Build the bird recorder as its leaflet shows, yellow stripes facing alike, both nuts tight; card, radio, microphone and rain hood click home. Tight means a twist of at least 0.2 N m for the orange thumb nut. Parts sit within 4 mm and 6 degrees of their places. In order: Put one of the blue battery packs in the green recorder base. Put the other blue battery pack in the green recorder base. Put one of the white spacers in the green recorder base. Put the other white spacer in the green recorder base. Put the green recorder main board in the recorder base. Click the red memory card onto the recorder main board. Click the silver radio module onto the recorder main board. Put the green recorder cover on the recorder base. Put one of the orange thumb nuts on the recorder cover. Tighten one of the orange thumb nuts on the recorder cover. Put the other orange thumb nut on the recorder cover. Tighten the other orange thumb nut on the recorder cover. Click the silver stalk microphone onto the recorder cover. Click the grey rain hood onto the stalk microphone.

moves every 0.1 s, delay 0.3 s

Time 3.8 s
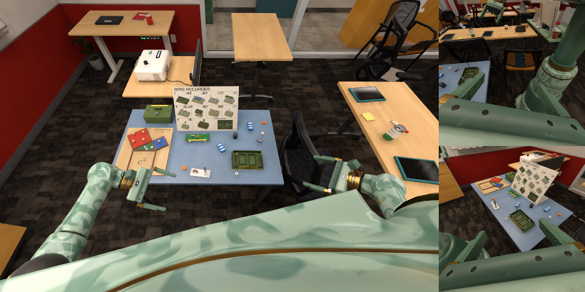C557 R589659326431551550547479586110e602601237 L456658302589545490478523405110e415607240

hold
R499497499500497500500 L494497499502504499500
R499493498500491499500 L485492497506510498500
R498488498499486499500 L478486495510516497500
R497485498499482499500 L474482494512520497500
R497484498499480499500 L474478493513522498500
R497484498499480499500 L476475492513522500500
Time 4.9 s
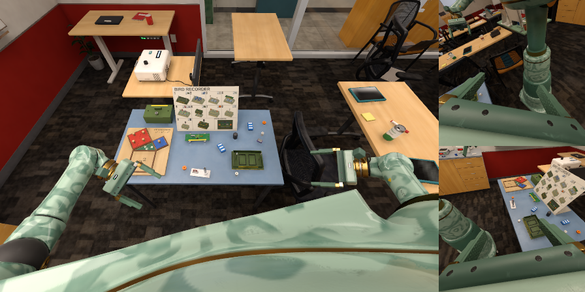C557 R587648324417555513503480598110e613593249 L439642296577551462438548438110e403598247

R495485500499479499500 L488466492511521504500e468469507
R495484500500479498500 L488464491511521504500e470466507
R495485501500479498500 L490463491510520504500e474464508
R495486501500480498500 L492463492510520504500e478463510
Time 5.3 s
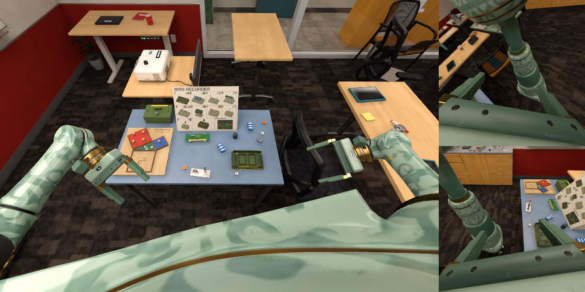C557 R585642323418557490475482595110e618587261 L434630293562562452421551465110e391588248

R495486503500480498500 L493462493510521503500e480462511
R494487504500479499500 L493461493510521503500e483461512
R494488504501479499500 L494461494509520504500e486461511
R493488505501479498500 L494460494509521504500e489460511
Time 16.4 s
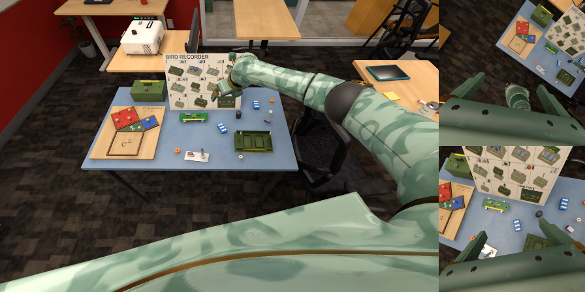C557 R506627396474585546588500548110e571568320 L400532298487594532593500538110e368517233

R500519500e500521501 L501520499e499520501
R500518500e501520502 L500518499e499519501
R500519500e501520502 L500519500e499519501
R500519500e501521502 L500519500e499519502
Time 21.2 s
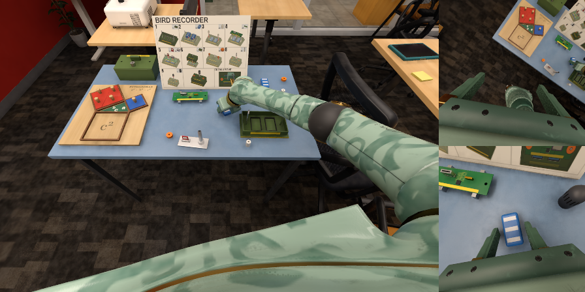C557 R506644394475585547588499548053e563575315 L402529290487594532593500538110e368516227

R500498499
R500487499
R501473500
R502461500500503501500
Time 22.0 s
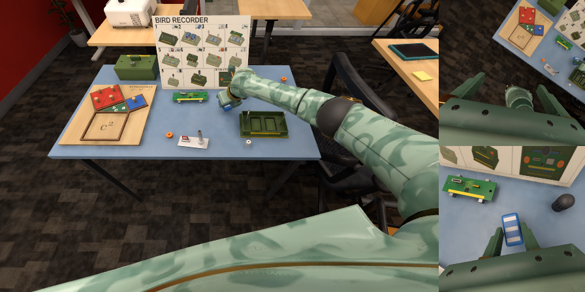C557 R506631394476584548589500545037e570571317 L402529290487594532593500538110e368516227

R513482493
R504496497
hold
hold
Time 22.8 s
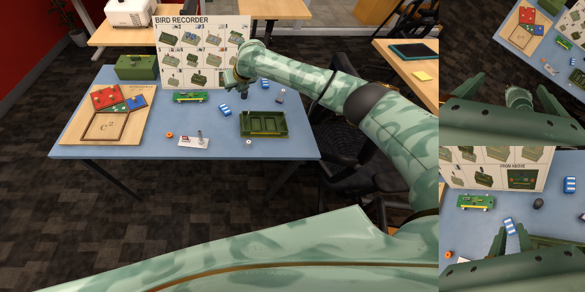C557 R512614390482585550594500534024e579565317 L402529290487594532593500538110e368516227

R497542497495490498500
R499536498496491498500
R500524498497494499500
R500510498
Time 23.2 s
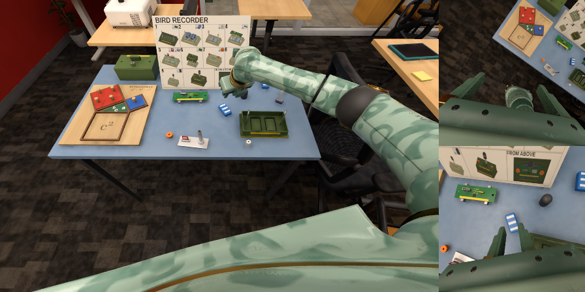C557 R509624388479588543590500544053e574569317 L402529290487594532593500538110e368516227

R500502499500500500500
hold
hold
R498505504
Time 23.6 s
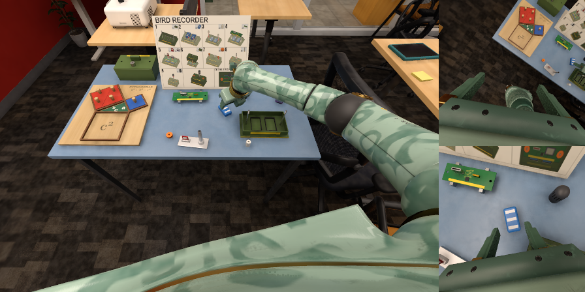C557 R509633388478590538587500550053e571571316 L402529290487594532593500538110e368516227

R494513511
R493518512
R494518510
R497516505
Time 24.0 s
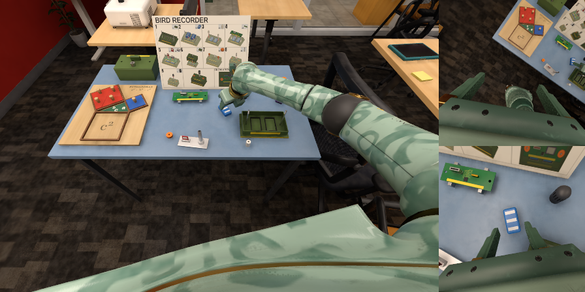C557 R508636390478590538587500550053e567572316 L402529290487594532593500538110e368516227

R500514501
R501510500
hold
hold
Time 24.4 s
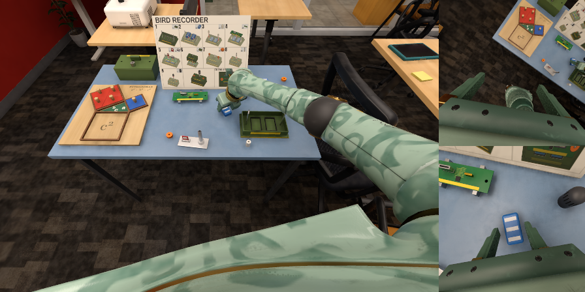C557 R506644393478590538587500550053e559574316 L402529290487594532593500538110e368516227

hold
hold
R500500500500500500471
hold
hold
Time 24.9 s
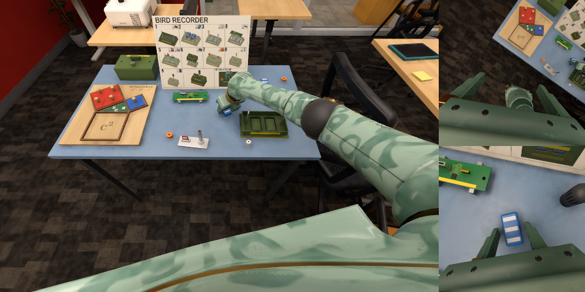C557 R506645393478590538587500550053e558574316 L402529290487594532593500538110e368516227

hold
R500496500
R500485500
R501472500500501500500
R502460499500504500500
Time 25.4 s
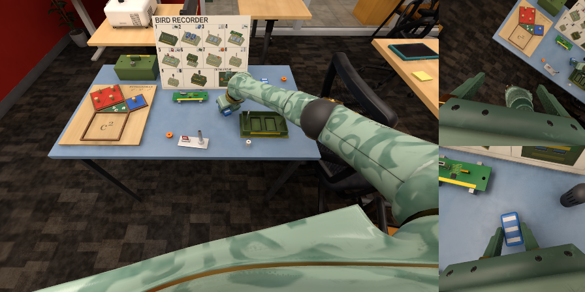C557 R506644393478590538587500550036e558574316 L402529290487594532593500538110e368516227

R504453497500507500500
R509451495500509500500
R515452491499511500500
R524456486499511500500
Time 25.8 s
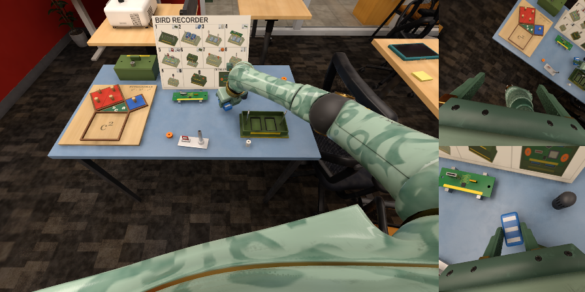C557 R507631393480590540589500546036e566569318 L402529290487594532593500538110e368516227

R532466481499511500500e538484497
R540478476499511500500
R544493472499511500500
R543508473499511500500
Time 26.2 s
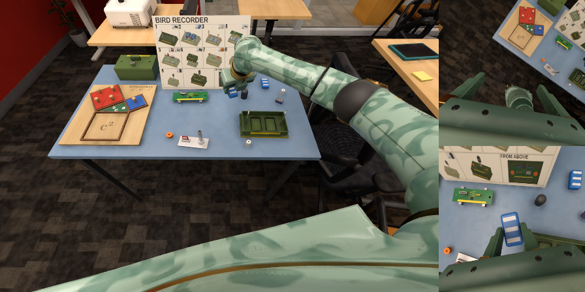C557 R517610387487589543596500530036e581562318 L402529290487594532593500538110e368516227

R540521475499511499500
R531534480499511500500
R522542486499510500500
R513540492500508499500
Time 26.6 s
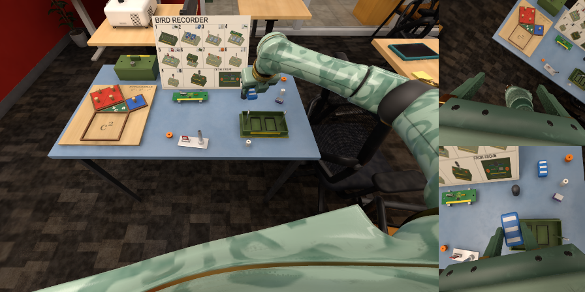C557 R533611377493590544599500516036e598562311 L402529290487594532593500538110e368516227

R506530497500506500500
R502517498500504500500
hold
hold
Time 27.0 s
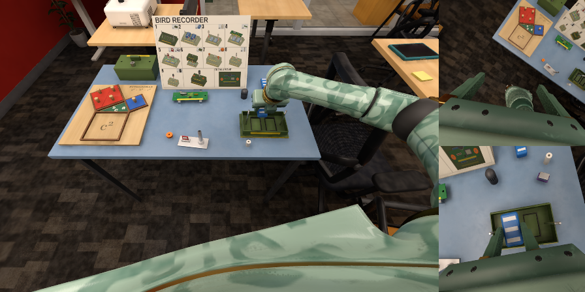C557 R541628372499590544600500502036e600568307 L402529290487594532593500538110e368516227

hold
hold
R499500500
R496508500
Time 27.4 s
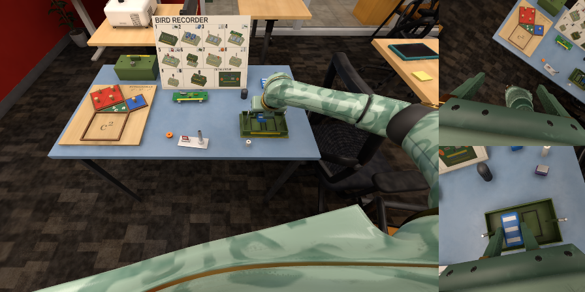C557 R542630372500590544600500500036e600569306 L402529290487594532593500538110e368516227

R493516499
R493519499
R496518499
R498513499501500501500
R500508499
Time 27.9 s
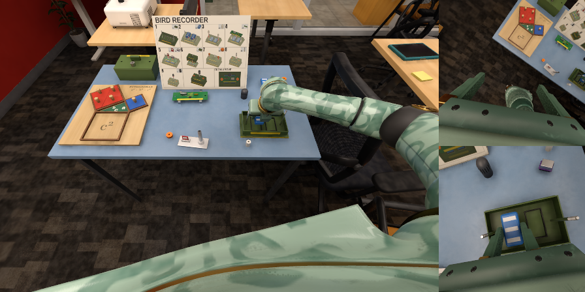C557 R540636372501590544600499500036e597571307 L402529290487594532593500538110e368516227

hold
hold
R500499500
hold
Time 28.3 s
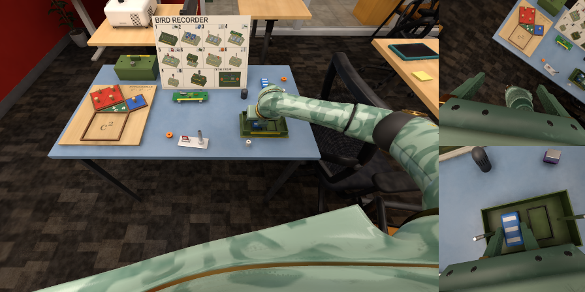C557 R539641372500590544600500500036e596573306 L402529290487594532593500538110e368516227

hold
R501500500
R501501500
R501502499
R500503499
R500504500
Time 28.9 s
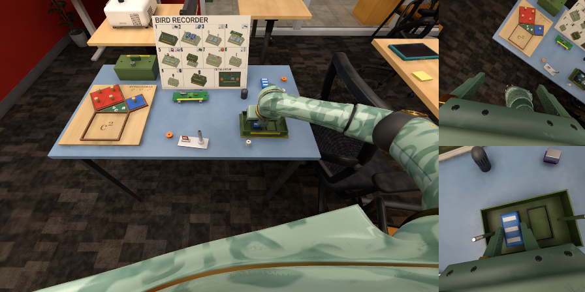C557 R539641372500590544600500500036e596574306 L402529290487594532593500538110e368516227

R500504500
hold
hold
hold
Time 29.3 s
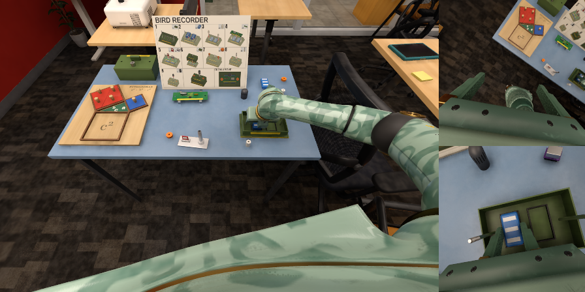C557 R539643372500590544600500500036e595574306 L402529290487594532593500538110e368516227

R500500500500501500510
R500500500500501500506
hold
hold
R501495499
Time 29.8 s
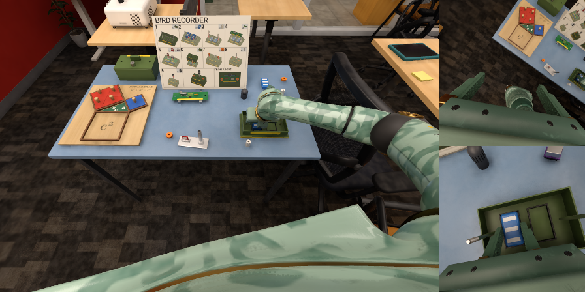C557 R539643372500590544600500499045e595574306 L402529290487594532593500538110e368516227

R501487499
R504478500500499500500
R509470500
R510462500500499500500
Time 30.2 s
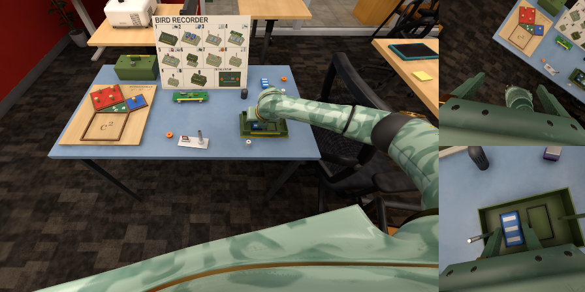C557 R539640372500590544600500499042e596573306 L402529290487594532593500538110e368516227

R506454500500496500500
R501451500499493500500
R498449500499492500500
R495449502500492500500
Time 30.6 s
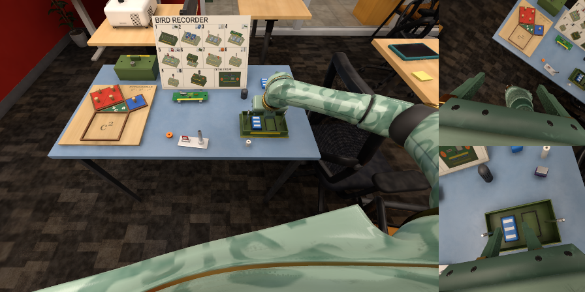C557 R543624372499589545600500502042e602566306 L402529290487594532593500538110e368516227

R490451506500493499500
R481458510499493499500
R472468516499492500500
R464480521500492500500
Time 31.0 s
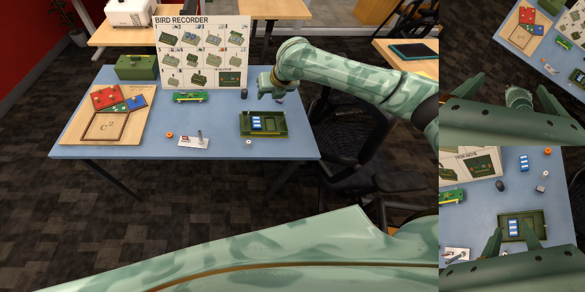C557 R540603373494590544599500514042e604557309 L402529290487594532593500538110e368516227

R459491524500493500500
R460498523501493500500
R467503518501494500500
R478503511
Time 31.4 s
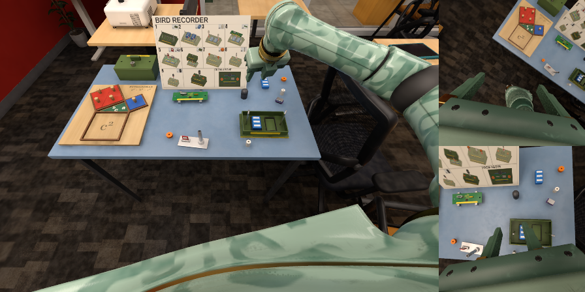C557 R526593382489590542597500525042e590554317 L402529290487594532593500538110e368516227

R491501505501499501500
hold
hold
R500500499500500500500
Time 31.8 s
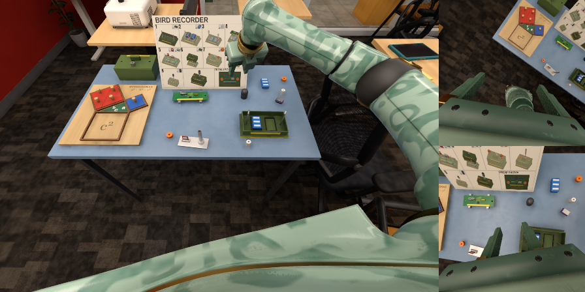C557 R516594387487590542595500531042e580555321 L402529290487594532593500538110e368516227

hold
hold
B501501499
B503502496
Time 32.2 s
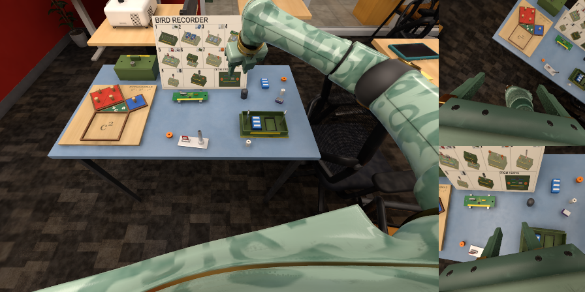C557 R516594387487590542595500531042e580555321 L402529290487594532593500538110e368516227

B505504491
R500500501 B509507485
B512510481
B514512477
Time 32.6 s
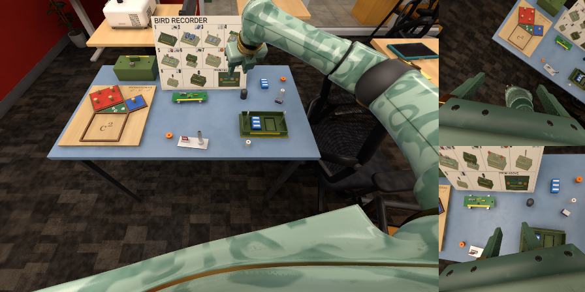C557 R516594387487590542595500531042e580555321 L402529290487594532593500538110e368516227

B517514473
B520516468
B522517465
B524518462
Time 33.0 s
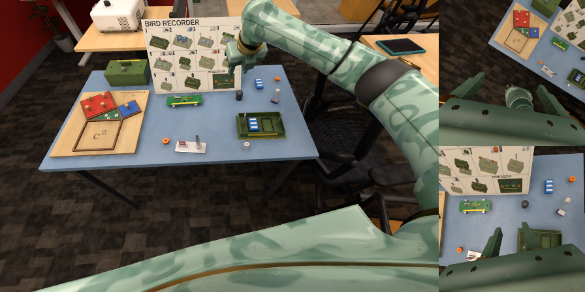C557 R516594387487590542595500531042e580555321 L402529290487594532593500538110e368516228

B525520460
B527521458
B528521457
B528522455
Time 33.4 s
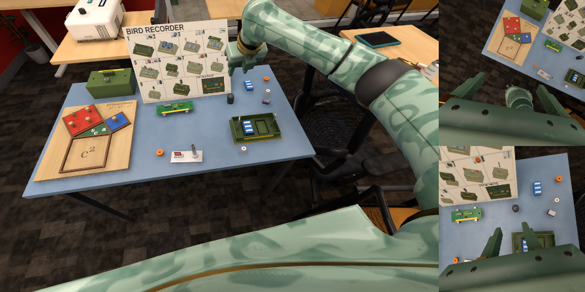C557 R516594387486590542595500531042e580555321 L402529290487594532593500538110e368516227

B528522454
B529522455
B528522456
B527521457
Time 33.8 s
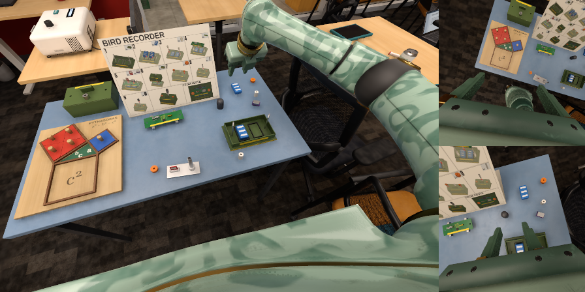C557 R516594387487590542595500531042e580555321 L402529290487594532593500538110e368516227

B526520459
B524519462
B522518464
B521516467
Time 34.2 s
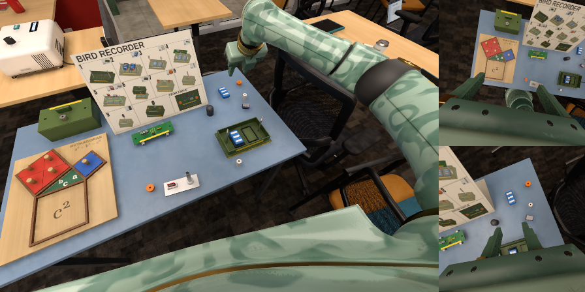C557 R516594387487590542595500531042e580555320 L402529290487594532593500538110e368516227

B518514472
B515512475
B513510479
B510508485
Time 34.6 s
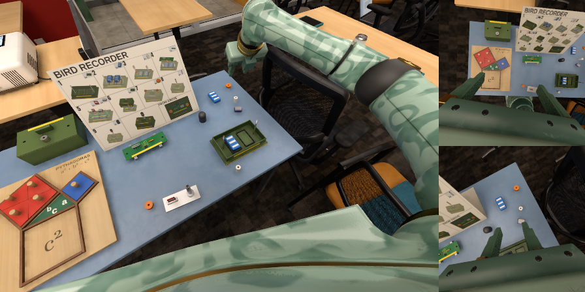C557 R516594387487590542595500531042e580555320 L402529290487594532593500538110e368516227

B507506489
B504503494
hold
hold
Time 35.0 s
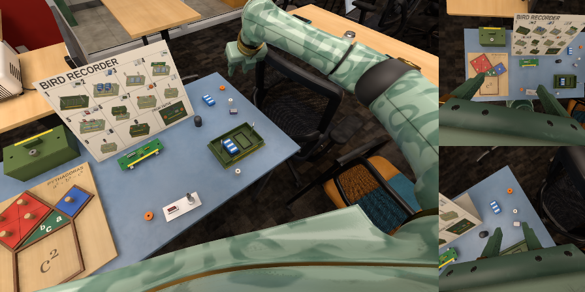C557 R516594387487590542595500531042e580555320 L402529290487594532593500538110e368516227

hold
hold
hold
R500504500e500505500 L500503500e500504501
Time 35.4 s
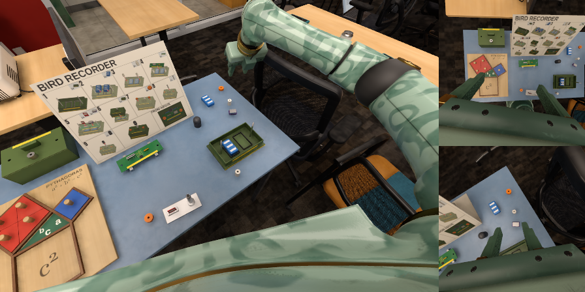C557 R516594387487590542595500531042e580555321 L402529290487594532593500538110e368516227

R500510500e500512502 L500510500e499510502
R500518500e501520503 L500517501e499518503
R500523500e502525503 L500523501e498522503
R501527500499500500500e502526503 L500526501499500500500e498522500
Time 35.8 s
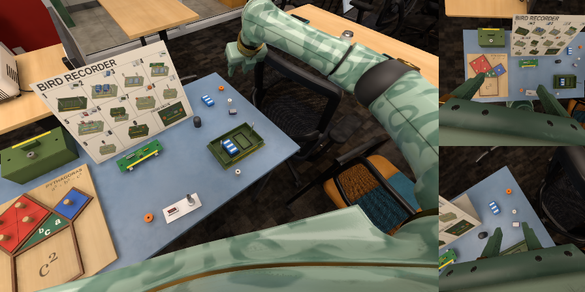C557 R516595387487590542595500531042e580556320 L402530289487594532593500538110e368516227

R501524500e502524504 L500524500e498519499
R500521500e502523504 L500521499e499518499
R500519500e502522504 L500519499e499517499
R500518500e503521504 L500518500e499515498
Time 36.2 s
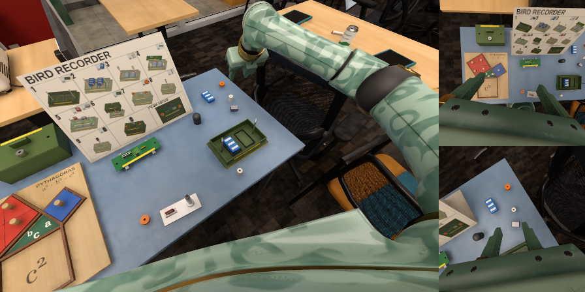C557 R517597383487590541595500531042e582556318 L403532286487594531593500538110e368515224

R500520499e503522505 L500519499e499516498
R500519499e503522505 L500519499e499517498
R501518500e503521505 L500519499e499516497
R500517500e503520505 L500518499e500514496
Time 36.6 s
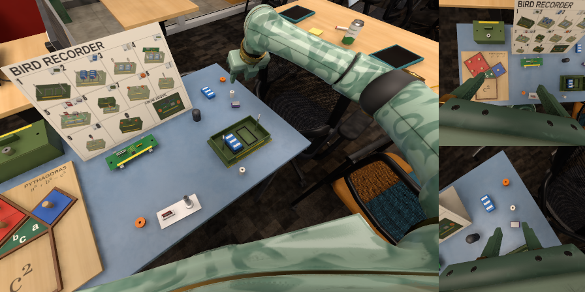C557 R517597380486590541595500531042e584558317 L403531283487594531593500538110e368515220

R500515499501500500500e503519506 L501515498e500513497
R500508499e504514505 L501509498501500500500e501510498
R501500499 L501502498
R500498499
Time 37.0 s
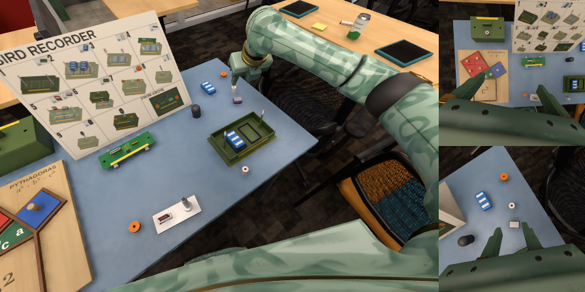C557 R518595376487590542595500531042e586558315 L405530279487594531593500538110e369512215

hold
hold
hold
R496488502500497500500
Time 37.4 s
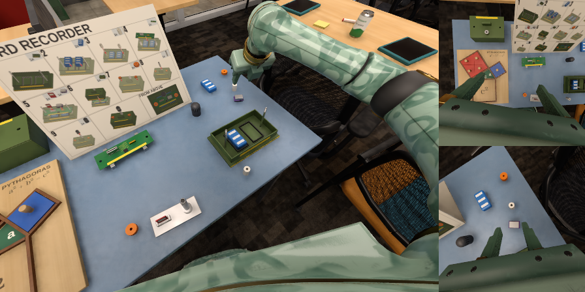C557 R518593375487590542595500531042e587557315 L405529277487594532593500538110e369511213

R489475506500495500500
R477475513500493500500
R465484519500491500500
R458496523500490500500
